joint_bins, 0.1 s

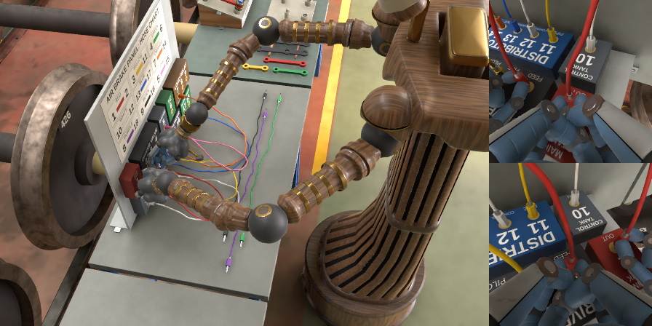R joints 5 90 -111 73 61 -38 48, 884 211 202, 55 39 -74, 55 50 67, 0, tips 0 28 134, -29 2 101, 3 16 174, -14 -5 173. L joints 56 87 -106 86 98 -32 -20, 881 309 203, 52 -42 -74, -52 54 -66, 0, tips 0 -28 134, -29 -2 101, 4 -15 174, -13 7 173. Torso joints 441. Base. Camera 221 1337 1705, 17 -62 -77, -98 -22 -4

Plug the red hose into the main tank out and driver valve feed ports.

128 128 128 128 128 128 128 0 128 128 128 128 128 128 128 128 128 128 128 128 128 128 128 128 128 128 128 0 128 128 128 128 128 128 133 114 134 114 134 133 128 128 128 128
